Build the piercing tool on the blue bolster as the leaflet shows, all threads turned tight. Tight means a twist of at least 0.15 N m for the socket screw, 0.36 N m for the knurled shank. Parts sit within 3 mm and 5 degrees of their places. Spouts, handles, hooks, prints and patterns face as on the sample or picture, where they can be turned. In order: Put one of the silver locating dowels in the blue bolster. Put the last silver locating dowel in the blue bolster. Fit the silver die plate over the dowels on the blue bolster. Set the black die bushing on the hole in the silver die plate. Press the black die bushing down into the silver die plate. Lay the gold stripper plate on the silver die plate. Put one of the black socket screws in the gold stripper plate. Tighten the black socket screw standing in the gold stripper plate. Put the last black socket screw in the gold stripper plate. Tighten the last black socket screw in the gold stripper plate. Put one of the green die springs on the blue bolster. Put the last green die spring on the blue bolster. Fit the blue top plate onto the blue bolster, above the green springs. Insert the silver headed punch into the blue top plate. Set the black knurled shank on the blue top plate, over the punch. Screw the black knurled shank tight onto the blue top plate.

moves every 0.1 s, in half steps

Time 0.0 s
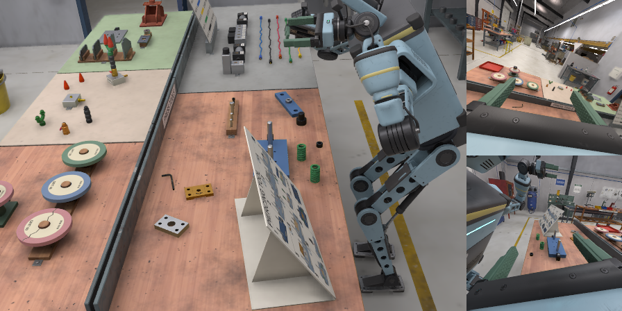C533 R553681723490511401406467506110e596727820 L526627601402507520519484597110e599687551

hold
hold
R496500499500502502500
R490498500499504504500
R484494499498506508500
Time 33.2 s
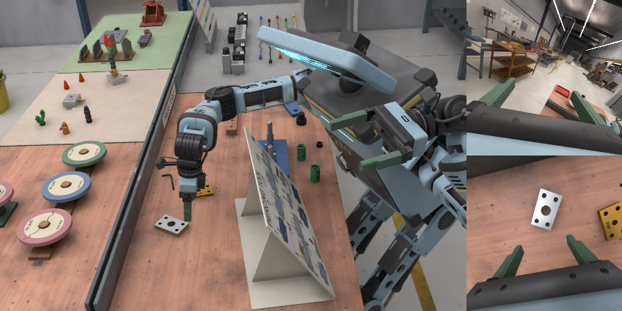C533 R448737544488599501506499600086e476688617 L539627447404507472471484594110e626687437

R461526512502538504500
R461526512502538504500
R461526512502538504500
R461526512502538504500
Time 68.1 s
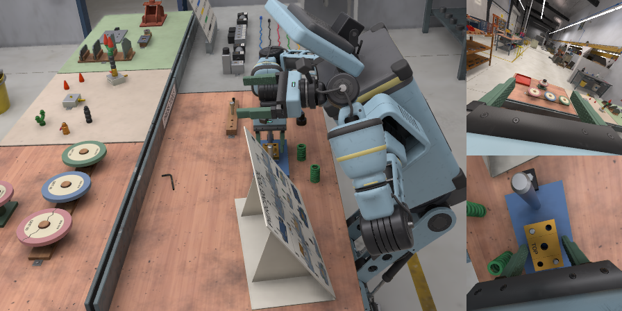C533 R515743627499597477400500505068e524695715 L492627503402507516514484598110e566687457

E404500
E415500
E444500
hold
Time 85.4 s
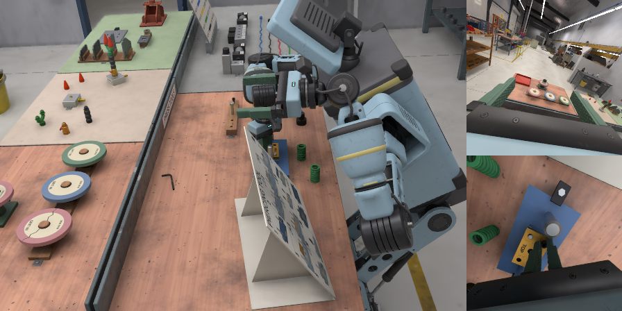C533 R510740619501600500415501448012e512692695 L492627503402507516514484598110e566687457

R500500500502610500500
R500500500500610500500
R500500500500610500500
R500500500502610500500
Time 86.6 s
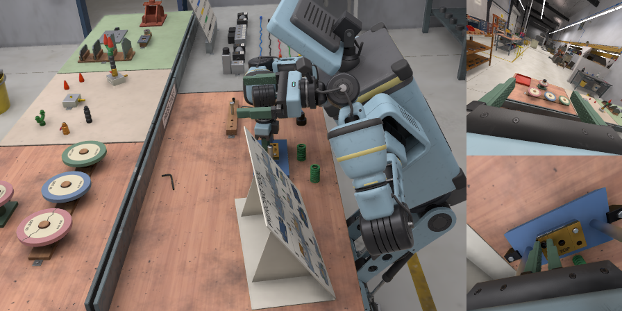C533 R510740619501600500535500594012e512696695 L492627503402507516514484598110e566687457

R498500500502612500500
R498500500502612500500
R500500500502602500500
R500500500502564500500
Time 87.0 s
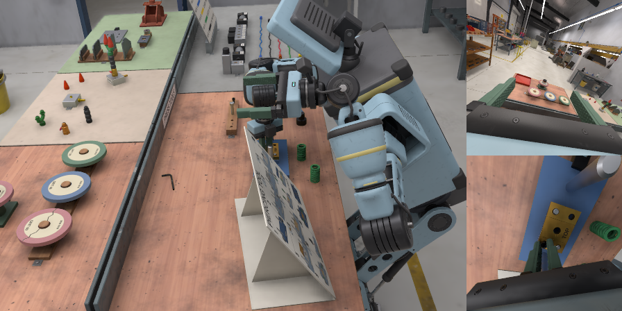C533 R510740619501600500592499539012e513697695 L492627503402507516514484598110e566687457

hold
hold
hold
R500500500502498500510
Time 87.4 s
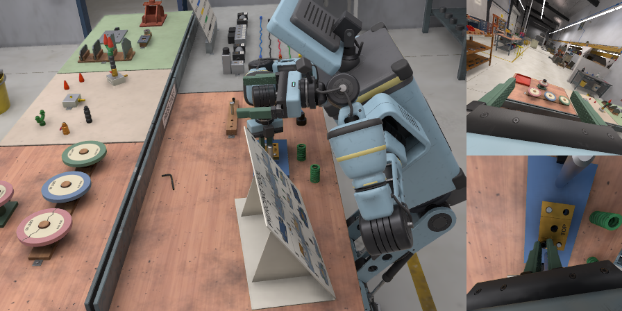C533 R510740619501600500595499530012e513698695 L492627503402507516514484598110e566687457

R500500500502490500506
R500500500500452498500
R500500500500412498500e499488504
R500500500498394500500
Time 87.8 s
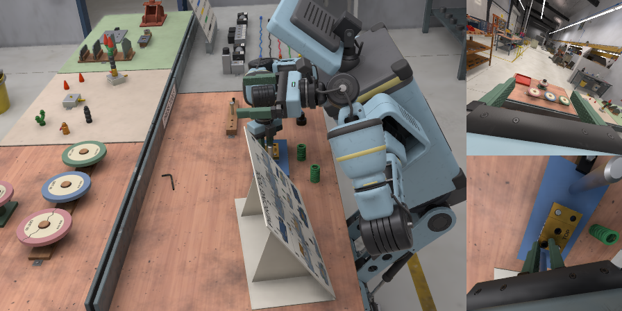C533 R510740619502600501580498561018e512697694 L492627503402507516514484598110e566687457

R500500500498390500500
R500500500500390500500
R500500500500390500500
R500500500498390500500
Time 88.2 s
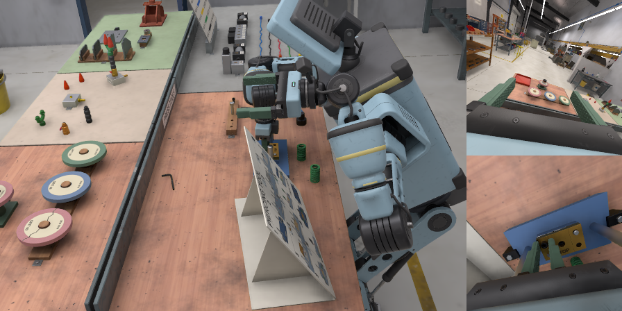C533 R510740619501600501509499600018e512695695 L492627503402507516514484598110e566687457

R500500500498392500500
R500500500500392500500e499488502
R500500500500390500500
R500498500500390498500
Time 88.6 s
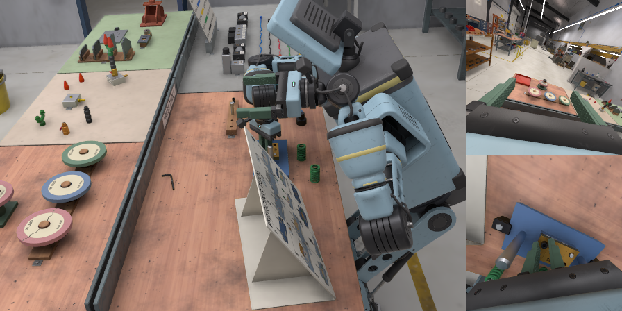C533 R510740619501600501433500575018e512694695 L492627503402507516514484598110e566687457

R500498500500390498500
R500500500498392500500
R500500500498392500500
R500500500500390500500
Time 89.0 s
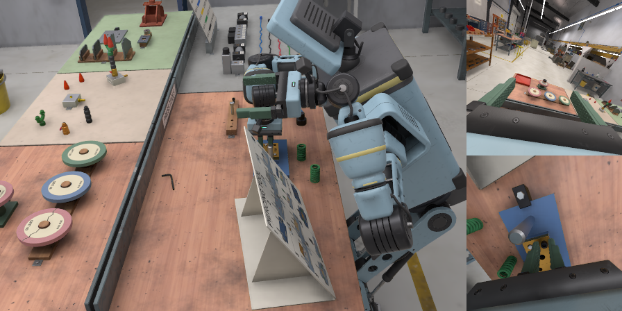C533 R510740619501600501400501502018e512693695 L492627503402507516514484598110e566687457

R500500500500390500500e498490500
R500500500500392498500
R500500500500392498500
R500500500498390500500
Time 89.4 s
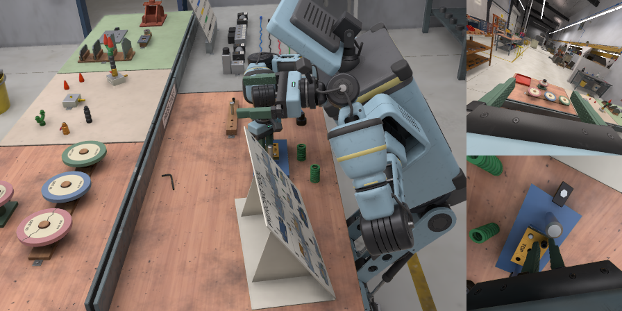C533 R510740619502600501430502428018e512692695 L492627503402507516514484598110e567687457

R500500500498390500500
R500500500500390500500
R498500500500390500500e500490500
R500500500500392498500
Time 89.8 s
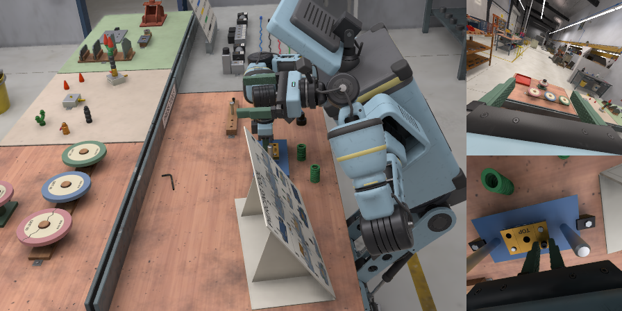C533 R510740619501600501506501400018e512691695 L492627503402507516514484598110e566687457

R500498500500390498500
R500500500500390500500
R500500500498390500500
R500500500498392500500
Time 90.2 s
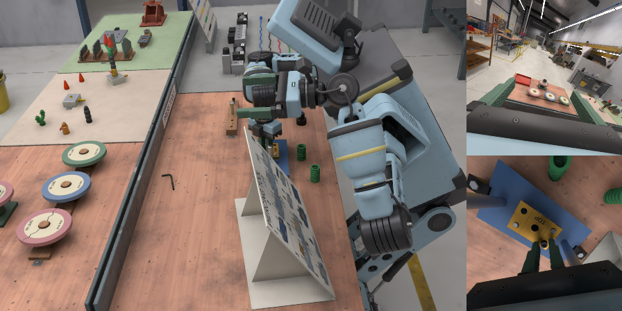C533 R510739619501600501577499437018e512691695 L492627503402507516514484598110e566687457

R500500500500400500482
R500500500500434500500
R500500500500480500500e500494498
R500500500500540500500
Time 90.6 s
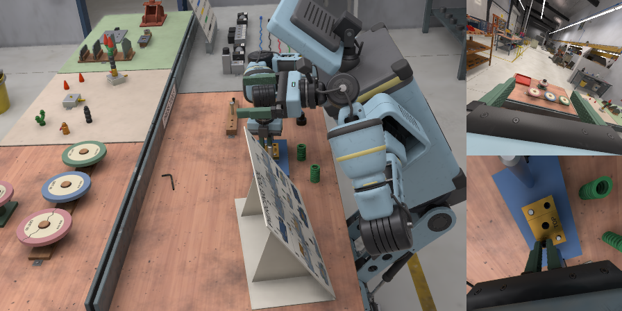C533 R510739619501600501598499480011e512690695 L492627503402507516514484598110e566687457

R500500500500586500500
R500500500500606500500
R500500500502610500500e499498502
R500500500502610500500
